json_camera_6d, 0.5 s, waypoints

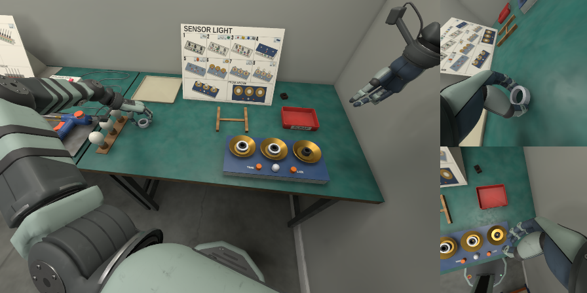R 345 -120 437, -67 57 48, 63 9 77, 15, tips 12 25 104, 20 53 105, 5 53 105, -8 34 56. L -321 -102 719, 0 58 82, -92 32 -22, 35, tips 13 -15 104, 20 -63 105, 5 -63 105, -8 -34 52. Base. Head 22 54. Camera 546, 0 -58 -81
{"right": {"position": [0.345, -0.120, 0.437], "rotation": [-0.391, -0.819, 0.419, 0.633, 0.091, 0.769], "gripper": 0.015, "thumb": [0.012, 0.025, 0.104], "index": [0.020, 0.053, 0.105], "middle": [0.005, 0.053, 0.105], "ring": [-0.008, 0.034, 0.056]}, "left": {"position": [-0.321, -0.102, 0.719], "rotation": [0.391, 0.752, -0.531, -0.921, 0.320, -0.224], "gripper": 0.035, "thumb": [0.013, -0.015, 0.104], "index": [0.020, -0.063, 0.105], "middle": [0.005, -0.063, 0.105], "ring": [-0.008, -0.034, 0.052]}, "base": [0.000, 0.000, 0.000], "head": [0.384, 0.944]}

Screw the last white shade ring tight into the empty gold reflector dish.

{"right": {"position": [0.346, -0.120, 0.437], "rotation": [-0.391, -0.820, 0.418, 0.632, 0.091, 0.770], "gripper": 0.015, "thumb": [0.012, 0.025, 0.104], "index": [0.020, 0.053, 0.105], "middle": [0.005, 0.053, 0.105], "ring": [-0.008, 0.034, 0.055]}, "left": {"position": [-0.228, -0.100, 0.681], "rotation": [0.391, 0.752, -0.531, -0.920, 0.320, -0.225], "gripper": 0.021, "thumb": [0.014, -0.028, 0.102], "index": [0.019, -0.055, 0.104], "middle": [0.005, -0.056, 0.103], "ring": [-0.008, -0.034, 0.049]}, "base": [0.000, 0.000, 0.000], "head": [0.384, 0.944]}
